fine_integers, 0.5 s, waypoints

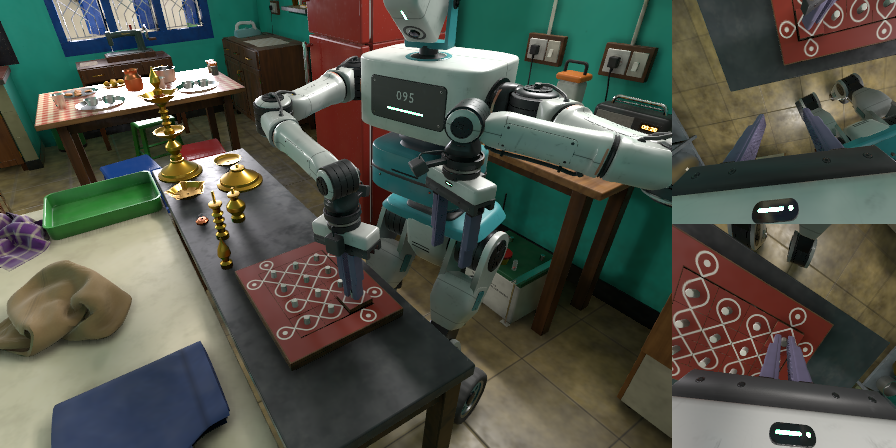R 430 100 50, -4 7 -100, -13 99 8, 12. L 291 233 146, 0 0 -100, -31 -95 0, 70. Base. Camera 885 550 634, -57 -62 -55, -71 70 -5
43013,9978,4959,2046,-30936,-1132,1170,29135,23322,14595,31032,-4872,-41,6969,0,0,0

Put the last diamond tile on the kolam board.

43065,9963,4105,2067,-31253,-409,870,29149,23318,14626,31034,-4873,-39,6969,-1,0,-3
